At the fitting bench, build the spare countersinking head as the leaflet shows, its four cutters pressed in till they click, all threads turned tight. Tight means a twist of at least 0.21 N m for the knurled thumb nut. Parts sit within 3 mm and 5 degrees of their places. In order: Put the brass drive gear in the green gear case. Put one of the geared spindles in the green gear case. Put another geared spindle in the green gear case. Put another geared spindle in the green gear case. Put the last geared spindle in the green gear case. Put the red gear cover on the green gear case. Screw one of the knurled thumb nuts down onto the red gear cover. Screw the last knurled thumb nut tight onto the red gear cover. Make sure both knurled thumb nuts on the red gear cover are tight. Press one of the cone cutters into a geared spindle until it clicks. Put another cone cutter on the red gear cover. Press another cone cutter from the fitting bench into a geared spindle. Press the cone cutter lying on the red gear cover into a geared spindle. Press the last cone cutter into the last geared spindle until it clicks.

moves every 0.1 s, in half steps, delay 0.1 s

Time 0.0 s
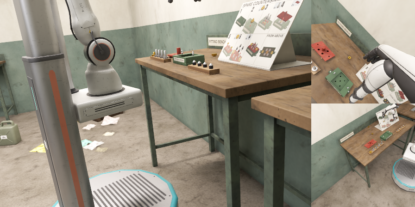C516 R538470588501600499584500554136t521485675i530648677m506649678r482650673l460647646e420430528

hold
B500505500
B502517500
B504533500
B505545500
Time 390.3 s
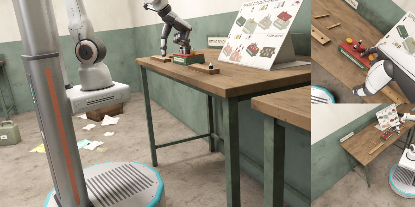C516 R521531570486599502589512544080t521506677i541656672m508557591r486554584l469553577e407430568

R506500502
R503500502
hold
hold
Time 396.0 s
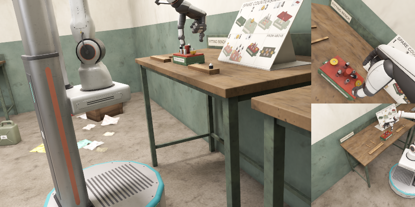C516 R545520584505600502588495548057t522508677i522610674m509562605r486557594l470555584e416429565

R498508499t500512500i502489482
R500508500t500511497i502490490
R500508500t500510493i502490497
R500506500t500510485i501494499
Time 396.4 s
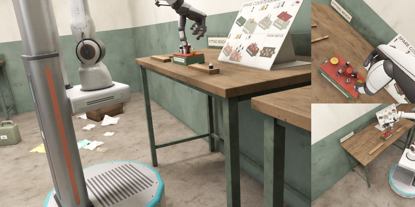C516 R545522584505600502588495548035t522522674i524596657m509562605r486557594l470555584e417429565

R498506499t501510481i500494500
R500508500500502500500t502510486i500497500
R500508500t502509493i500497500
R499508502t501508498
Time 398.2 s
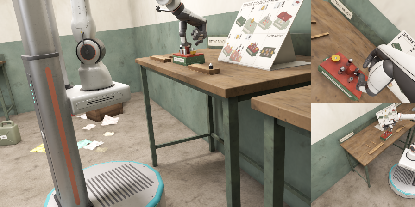C516 R545528584505600502588495547011t525543655i525590657m509562605r486557594l470555585e419429565

R497522498
R496528499
R498526499
R500524500
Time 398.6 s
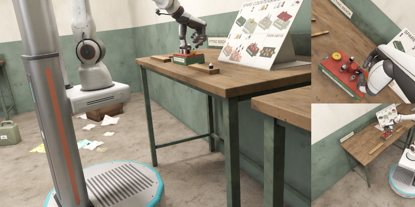C516 R545533583505600502588494546011t525543655i525590657m509562605r486557594l470555585e420429565

R500520500498502499500
R500514500
R498510499
hold
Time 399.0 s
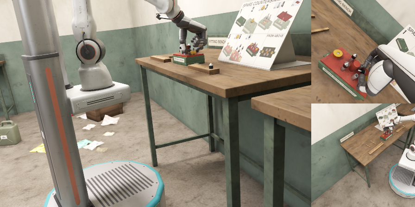C516 R545537583506600501589494546011t525543655i525590657m509562605r486557594l470555585e422429565

hold
hold
Rt500505501i500495500
hold
Ri500495500
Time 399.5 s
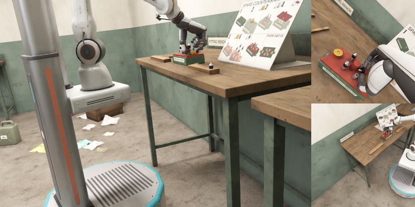C516 R545537583506600501589494546006t525547655i525587657m509562605r486557594l470555585e422429565

Rt500502500i501494500
Rt499502500
Ri500494500
Rt500500499i500499499m500500499r500500499
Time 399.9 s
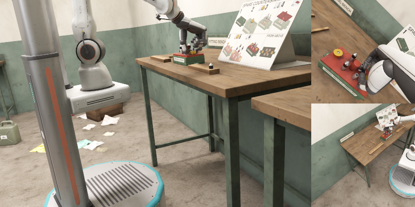C516 R545537583506600501589494546002t525548655i526583657m509562605r486557594l470555585e422429565

Rt500502498i500497498m500500496r500500496l501501497
Rm500499495l501501496
Rt500504499i501496499m500500495r500500496
Rm500500495r500500496l501501496
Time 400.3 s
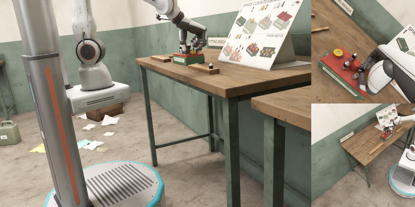C516 R545538583506600501589494546002t525548654i526582656m509561600r486557590l470556581e422429565

hold
Rm500500496r500501496l500501497
R500500500m500500496r500501496l500501497
R500498500
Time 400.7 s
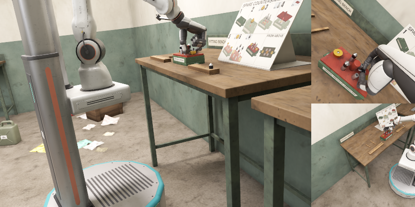C516 R545537583506600501589494546002t525548654i526582657m509562595r486558585l470558577e422429565

R500494500m500501497r500501497l500501497
R500490500
R500488500t500504499i500496498m500501498r499502498
R500488500
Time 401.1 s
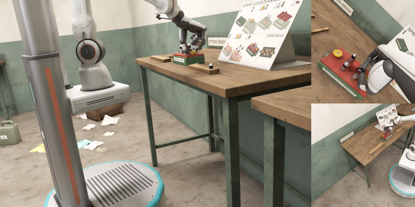C516 R545536583506600501589494546002t525549654i526582657m509563592r486559582l469559574e421429565

hold
R500496500
hold
hold
R498488499
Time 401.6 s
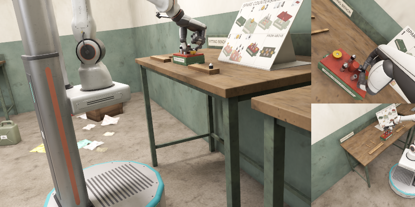C516 R545535583506600501589494546002t525549655i526582657m509563591r486559582l469559574e421429565

R498478499
R498466499
R499460502
R500452500
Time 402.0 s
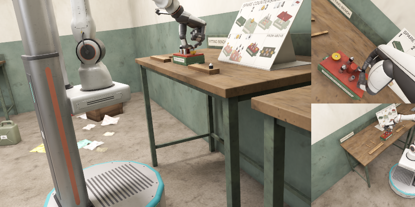C516 R545529583506600501589494546002t525549655i526582657m509563591r486559582l469559574e417429565

R500450500502500501500
R498456499505504504500
R501464498509508505500
R502478497514514508500
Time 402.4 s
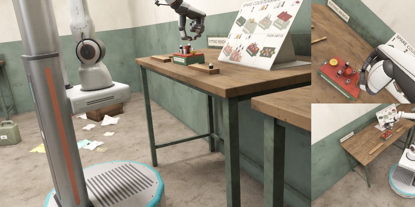C516 R545519583505600505590494543002t525549655i526582657m509563591r486559582l469559574e415429565

R504484498520518510500
R504488498521522512500
R502486497523524513500
R504484495525524514500
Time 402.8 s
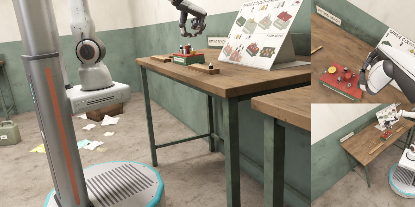C516 R545516584498598520596496527002t525549655i526582657m509563591r486559582l469559574e416429566

R502486497525524514500
R502488497525524514500
R502488497525524514500
R502486497523524516500
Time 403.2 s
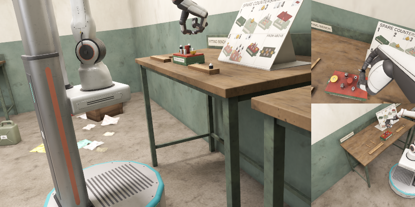C516 R546513584493592539600503509002t525549655i526582657m509563591r486559582l469559574e418429566

R501488496523522516500
R501488496523522516500
R501490496525522517500
R501490498525522517500
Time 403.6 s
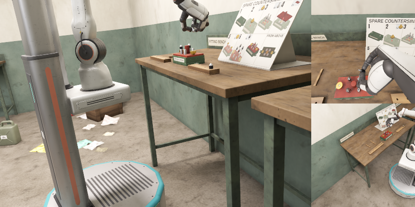C516 R546510584491582557599516493002t525549655i526582657m509563591r486559582l469559574e420429565

R500492497525522517500
R500492497525522517500
R500492497524522518500
R500492497524520518500
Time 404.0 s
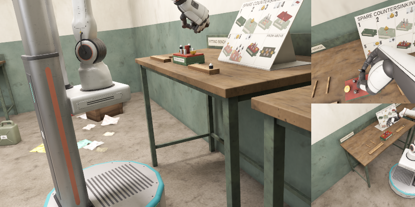C516 R546508585492568573593531481002t525549655i526582657m509563591r486559582l469559574e422429565

R498492499524520518500
R498494499524520518500
R497494498524520518500
R497496498525518520500
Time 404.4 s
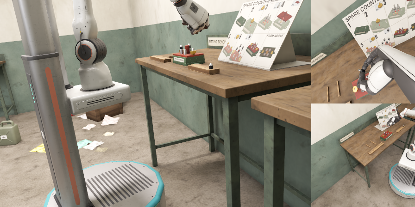C516 R546506585496553585584547474002t525549655i526582657m509563591r486559582l469559574e423429565

R498496499525518520500
R498498499524518521500
R496496499524518521500
R496496499524518521500
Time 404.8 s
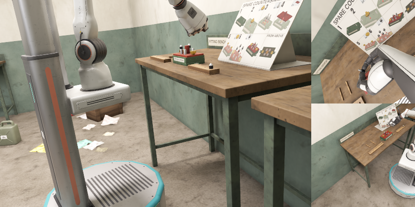C516 R546504585502535593571565474002t525549655i526582657m509563591r486559582l469559574e425429564

R496498499524518521500
R494500501524516521500
R496500502524516521500
R496498502526516522500
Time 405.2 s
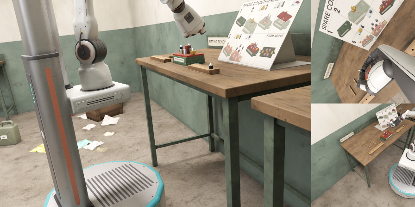C516 R546503586511519598557580478002t525549655i526582657m509563591r486559582l469559574e426429563

R494500501524514521500
R496500499513508513500
hold
R500498500500500500500
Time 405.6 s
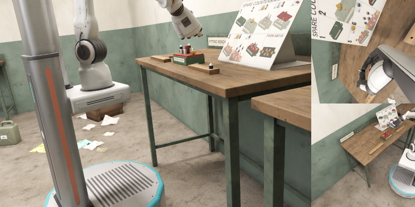C516 R545503586517509598547587484002t525549655i526582657m509563591r486559582l469559574e426429563

hold
R499500502502502501500
R496500502510506510500
R494502501521512519500
R494502501524514524500
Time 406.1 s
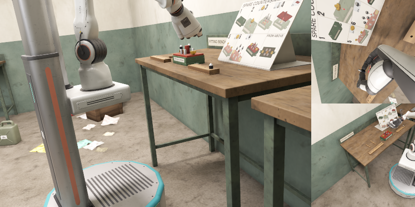C516 R545503586520505598542590487002t525549655i526582657m509563591r486559582l469559574e427429563

R493502502524514524500
R493502502524514524500
R492502501524514524500
R492502501524514524500
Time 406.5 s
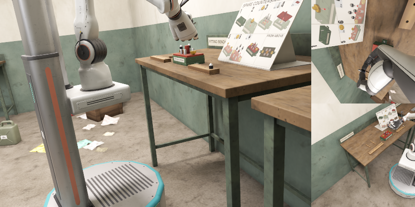C516 R545503586531491595524597501002t525549655i526582657m509563591r486559582l469559574e427429562

R493502502524512524500
R493504502524512524500
R492504504524512524500
R492504504524510524500
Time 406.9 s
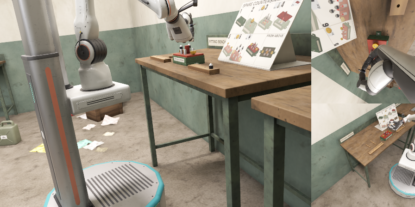C516 R544503586543481588506598518002t525549655i526582657m509563591r486559582l469559574e428429562

R490504503526510525500
R490506503525510527500
R492504504523510526500
R492504504524510524500
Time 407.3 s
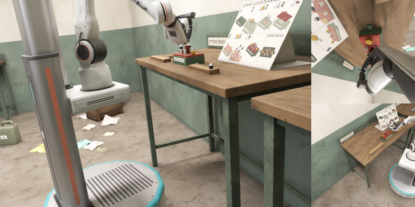C516 R543503586555475580490593536002t525549655i526582657m509563591r486559582l469559574e428429562

R490506503526508525500
R490506503526508525500
R493504502524508524500
R492504504525508527500
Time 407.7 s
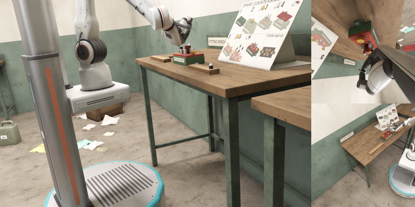C516 R541505586566473570476581554002t525549655i526582657m509563591r486559582l469559574e429429561

R490506503525506527500
R490506503524506524500
R492506501524506524500
R490506503525506527500
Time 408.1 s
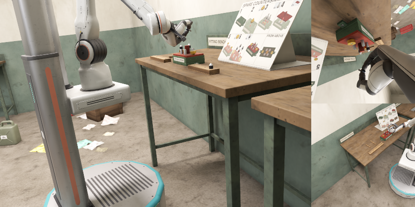C516 R540506587575475561465563569002t525549655i526582657m509563591r486559582l469559574e431429560

R492506504526506525500
R492506504526506525500
R492506501526506525500
R492506501526504525500
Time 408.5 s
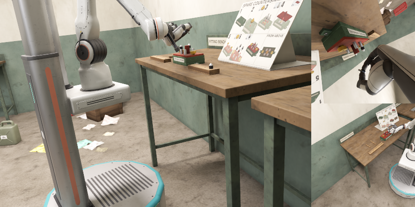C516 R539508587583480552459541582002t525549655i526582657m509563591r486559582l469559574e432430560

R492506501526504525500
R493506502526504525500
R492506504526504525500
R490506503526504525500
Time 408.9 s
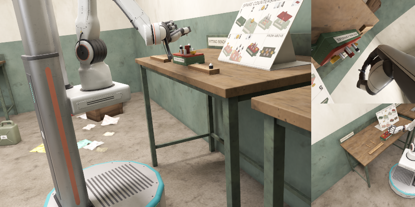C516 R537510587588487546456515589002t525549655i526582657m509563591r486559582l469559574e434430559

R492506501526502525500
R493506499524502524500
R494504501523502520500
R494504501518502516500
